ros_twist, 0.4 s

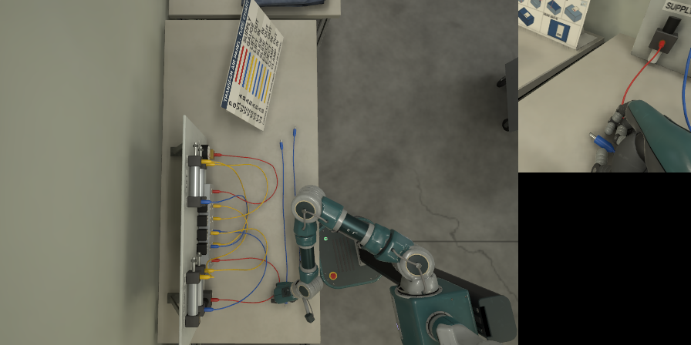R 441 -5 3, -8 41 -91, 99 -3 -10, 12, tips 17 28 107, 18 66 108, 7 43 74, -10 40 66, -22 39 59. Camera 467 -437 1320, -1 -7 -100, -98 18 0

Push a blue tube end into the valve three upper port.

twist: {linear: {x: 0.001, y: 0.002, z: -0.008}, angular: {x: 0.00, y: 0.00, z: 0.00}}
gripper: {position: 0.012}
thumb: {thumb_x: 0.000, thumb_y: 0.000, thumb_z: 0.000}
index: {index_x: 0.000, index_y: 0.000, index_z: 0.000}
middle: {middle_x: 0.000, middle_y: 0.000, middle_z: 0.000}
ring: {ring_x: 0.000, ring_y: 0.000, ring_z: 0.000}
little: {little_x: 0.000, little_y: 0.000, little_z: 0.000}
